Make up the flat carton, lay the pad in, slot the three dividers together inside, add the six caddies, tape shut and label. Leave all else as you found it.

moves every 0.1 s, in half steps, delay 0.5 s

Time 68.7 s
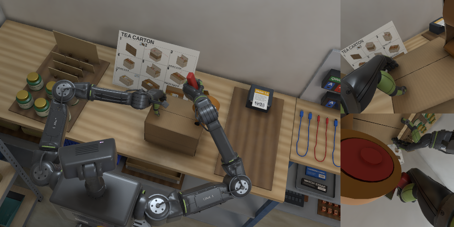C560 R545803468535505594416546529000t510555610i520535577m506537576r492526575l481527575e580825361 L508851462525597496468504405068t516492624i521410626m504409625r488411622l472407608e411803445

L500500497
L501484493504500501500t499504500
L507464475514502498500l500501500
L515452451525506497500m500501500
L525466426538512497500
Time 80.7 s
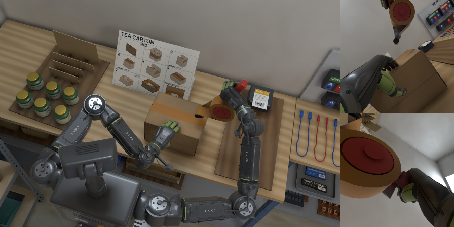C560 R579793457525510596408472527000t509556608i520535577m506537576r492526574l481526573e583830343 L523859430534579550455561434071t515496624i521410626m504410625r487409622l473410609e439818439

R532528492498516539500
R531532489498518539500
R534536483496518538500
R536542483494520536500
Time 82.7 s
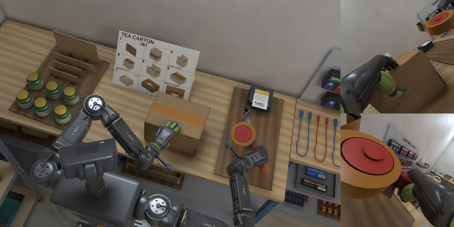C560 R621870413531587539585456530000t509556608i520535577m506537576r492526574l481526573e579828311 L523859430534579550455561434072t515496624i521410625m504409625r487409622l473409609e439818439

R483524444487522513500
R491510470492514507500
R496500489
hold
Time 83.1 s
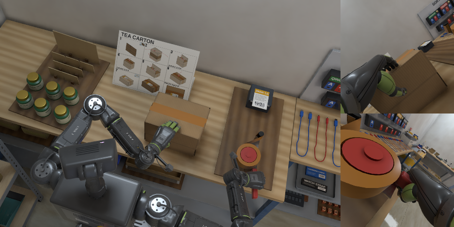C560 R618889386520597513598480503000t509556608i520535577m506537576r492526574l481526573e577828306 L523859430534579550455561434072t515496624i521410625m504409625r487409622l473409609e439818439

R500496503504500501500
R499496504 Lm501520498
R499496502504500501500
Li499502500
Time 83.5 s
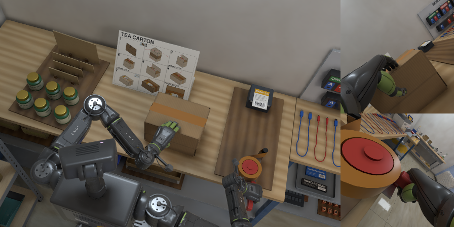C560 R614895374513599501599487490000t509556608i520535577m506537576r492526574l481526573e576827304 L523859430534579550455561434072t515496624i521410625m504409626r487409622l473409609e439818439

hold
hold
R498494503504500501500
R499496504 Li500501500
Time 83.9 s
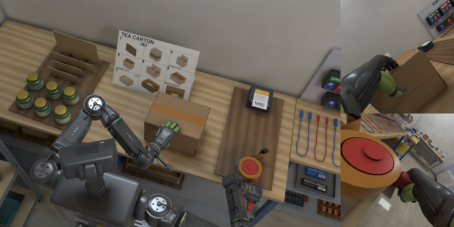C560 R614895375513599502599488490000t509556608i520535577m506537576r492526574l481526573e576827303 L523859430534579550455561434071t515496624i521410625m504410625r487409622l473409609e439818439

hold
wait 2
R499508502 L498492499t500508500i501493500m501512500r500492500l500493497e498516503
R497520500502502501500 L492466501488502506500t500516499i501483499m501501502r500487500l500491496e483524512
R498532499502504501500 L463452512479510501500m501494502
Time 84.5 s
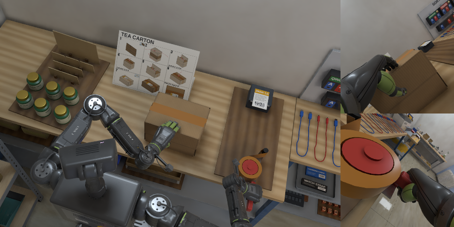C560 R614894375512599503599488490000t509556608i520535577m506537576r492526574l481526573e576827303 L523859430534579550455561434071t515496624i520410625m504410625r487409622l473409609e439818439

R497538498503506500500 L430450521468518498500i500492498m500484501r500492500l500493497
R494534498 L405460527461522495500m499482499r500495500l499493497
R494528498503502500500 L397478528455526493500m499486498l499494497
R498516499 L394486529454528494500i500497499m499491498l499496498
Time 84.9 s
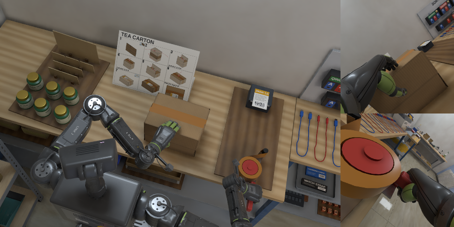C560 R615897375512599503599488490000t509556608i520535577m506537576r492526574l481526573e576827303 L523857429533581549454559434073t515500624i521406625m505418626r487405622l473407608e439819439

R498508499 L395488527454526494500
L397492528457526494500
L398500529459524494500
L411524532473516492500
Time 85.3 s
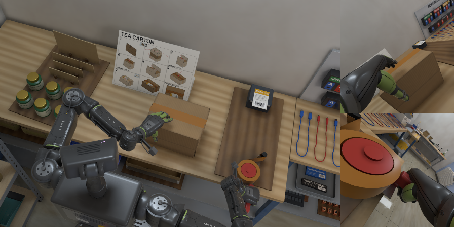C560 R614905375512599503598489487000t509556608i520535577m506538576r492526574l481526573e578827307 L508848433540589524446544428096t515512623i521398625m505400627r487394622l472398604e417822448

L426552533488506493500
L442578528497500495500
L459590524501498496500
L482598514502498497500
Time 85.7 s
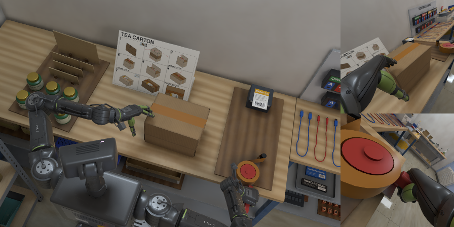C560 R614908375512599503598489486000t509556608i520535577m506538576r492526574l481526573e578828309 L486847438545588486433523429096t515512623i521396625m504394625r487393622l472395602e379829447

L501598506
L508586499501498498500
L507566498e507532495
L501536498
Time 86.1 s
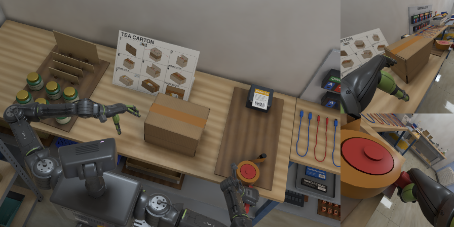C560 R614908375512599503598489486000t509556608i520535577m506538576r492526574l481526573e578828309 L471859444549584477431520430096t515512623i521396625m504394625r487393622l472395602e357837437

hold
hold
hold
hold
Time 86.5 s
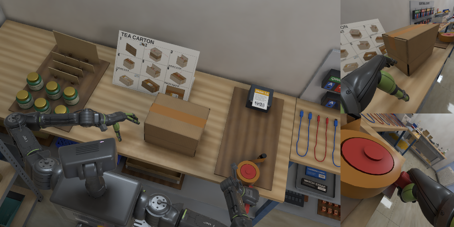C560 R615908375512599503598489486000t509556608i520535577m506538576r492526574l481526573e578828309 L472879445550584478432522430096t515512623i521396625m504394625r487393622l472395602e355848432

hold
R498494499 L497498500
R498494496
L499498502
hold
R497494500 L497498500
hold
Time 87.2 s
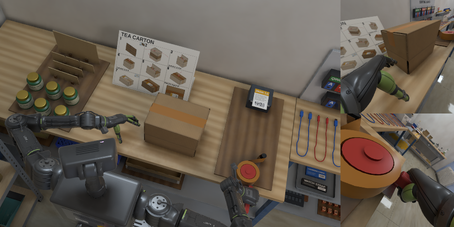C560 R614908375512599503598489486000t509556608i520535577m506538576r492526574l481526573e578828309 L472882445550584478433522430096t515512623i521396625m504394625r487393622l472395602e355850432

R497496500500500500500t500510494i500499497m500499496r500500498l501500498
Rt501500500i500499500m500500501r500499500l500499500
R497496500501502498500t499498501i500501501m500501501r500501501l499501501
Rt499497501i500502502m500503502r499502501l499501501
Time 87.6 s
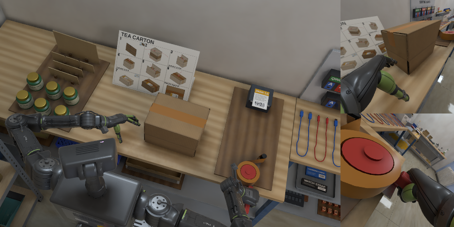C560 R615908374512599502598489486000t509556608i520535577m506538576r492526574l481526573e578828308 L472882445550584478433522430096t515512623i521396625m504394625r487393622l472395602e355850432

R496494499500500503500t498484508i500507519m499511519r498511515l497511515
R493490499500500510500t498455514i501534543m498539541r495547541l496542535
R490488500499500514500t501436510i501559544m498571542r496584540l495578522
R490490500498500516500t505449504i501558526m499554527r497566528l495568509 L498498499
R492494501497500513500t507475499i499534505m500530507r500533505l496537494
